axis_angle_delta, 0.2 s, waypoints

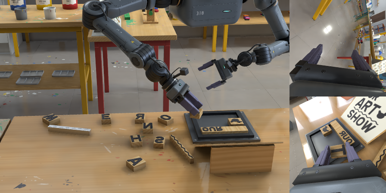R 502 -250 89, 47 62 -63, 80 -60 0, 49. L 115 -42 42, -32 -81 -49, -70 -15 70, 94. Base. Camera 1776 -815 760, -88 25 -41, 28 96 -1

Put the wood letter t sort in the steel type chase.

right position: 1.1 4.0 0.2; rotation: 0.05 -0.02 1.00 9.5; gripper: 3.9
left position: 0.0 0.0 0.0
base: 0.0 0.0 0.0
